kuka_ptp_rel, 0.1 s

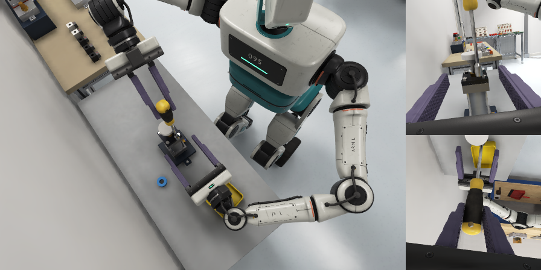R joints 124 49 -87 99 -49 65 -17, 454 -58 352, 23 73 -65, -96 30 -1, 33. L joints 79 39 -91 82 -2 59 -100, 475 -17 171, -20 -98 0, -98 20 1, 90. Torso joints 245. Base. Camera 592 265 961, -23 -31 -92, -66 75 -9

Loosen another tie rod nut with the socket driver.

R: PTP_REL {A1 1.43, A2 -1.03, A3 -1.27, A4 0.50, A5 -2.55, A6 -1.05, A7 4.69}
R: GRIP(0.3)
L: PTP_REL {A1 -0.01, A2 -0.04, A3 0.00, A4 -0.07, A5 0.00, A6 0.03, A7 0.00}
